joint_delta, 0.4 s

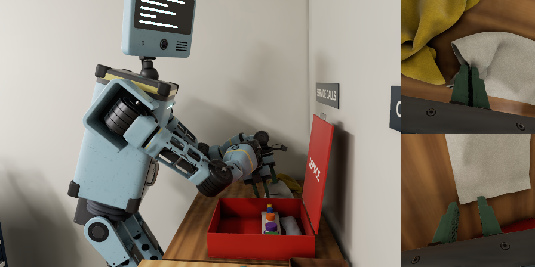R joints 66 -3 -64 76 28 -95 -18, 495 55 811, 23 -2 -97, 96 -17 23, 29. L joints 52 14 -15 82 28 -95 6, 582 229 820, 22 -17 -96, -18 -98 13, 3. Torso joints 461. Base. Camera 285 -1179 1285, -2 99 -16, 100 1 -6

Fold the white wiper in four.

R504484526431546514459500 L500500500501500500500503 B500500500
